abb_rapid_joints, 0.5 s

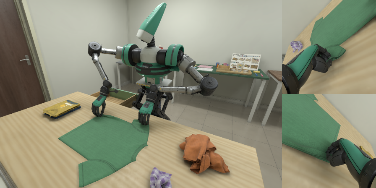R joints -64 141 36 117 32 -47 110, 480 -159 794, 0 0 -100, 100 1 0, 0, tips 17 48 118, 21 61 124, 4 60 123, -12 62 122, -28 64 109. L joints 39 58 -67 132 15 -75 74, 392 144 794, -1 0 -100, -100 0 1, 0, tips 17 -47 118, 21 -59 124, 4 -59 122, -12 -62 122, -27 -63 109. Torso joints 246. Base. Camera 1004 519 1286, -78 -50 -38, -54 84 -1
T_ROB_R: MoveAbsJ [-64.3,141.1,35.9,116.7,32.5,-46.8,109.7], vmax, fine, tool0;
T_ROB_R: g_MoveTo 0.0;
T_ROB_R: Set_thumb [17.2,47.8,117.8];
T_ROB_R: Set_index [20.8,60.6,123.6];
T_ROB_R: Set_middle [4.2,60.3,123.1];
T_ROB_R: Set_ring [-12.2,62.4,121.6];
T_ROB_R: Set_little [-27.8,64.3,109.1];
T_ROB_L: MoveAbsJ [39.3,58.5,-67.2,132.4,15.5,-75.5,74.0], vmax, fine, tool0;
T_ROB_L: g_MoveTo 0.0;
T_ROB_L: Set_thumb [17.2,-46.7,117.9];
T_ROB_L: Set_index [21.4,-59.3,123.6];
T_ROB_L: Set_middle [4.3,-59.1,122.0];
T_ROB_L: Set_ring [-12.1,-61.6,121.6];
T_ROB_L: Set_little [-27.3,-63.5,109.5];
Set_torso [246.2];
Set_base [0.0,0.0,0.0];

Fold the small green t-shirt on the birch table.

T_ROB_R: MoveAbsJ [-64.4,141.6,36.1,115.4,33.3,-46.0,109.2], vmax, fine, tool0;
T_ROB_R: Set_thumb [19.0,66.1,109.3];
T_ROB_R: Set_index [19.8,42.5,117.9];
T_ROB_R: Set_middle [4.2,51.9,121.2];
T_ROB_R: Set_ring [-12.2,56.5,121.7];
T_ROB_R: Set_little [-27.9,58.1,109.1];
T_ROB_L: MoveAbsJ [39.7,57.9,-66.9,131.2,16.2,-75.1,73.3], vmax, fine, tool0;
T_ROB_L: Set_thumb [19.1,-65.8,108.6];
T_ROB_L: Set_index [19.6,-39.9,117.3];
T_ROB_L: Set_middle [4.3,-51.6,121.3];
T_ROB_L: Set_ring [-12.1,-54.7,121.6];
T_ROB_L: Set_little [-27.6,-56.4,109.5];
